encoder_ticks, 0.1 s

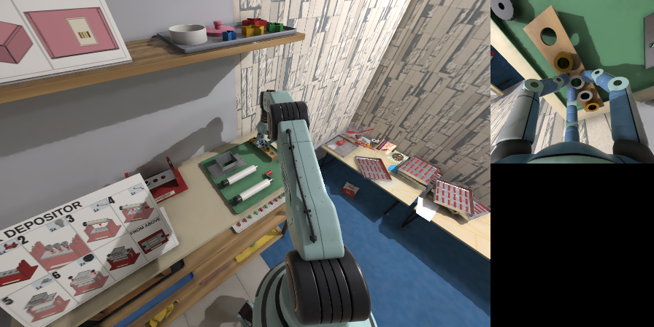R joints 41 60 49 5 67 -66, 499 -441 904, -1 2 -100, 91 40 0, 20, tips 0 -13 146, 22 13 146, -13 7 146. Torso joints 291. Base. Camera 29 154 1543, 49 -48 -73, -69 -72 0
2511,2727,2608,2107,2810,1292,20,0,-13,146,22,13,146,-13,7,146,291,0,0,2048

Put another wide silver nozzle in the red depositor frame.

2512,2708,2616,2107,2819,1292,5,0,-6,142,9,5,140,-3,2,141,291,0,0,2048
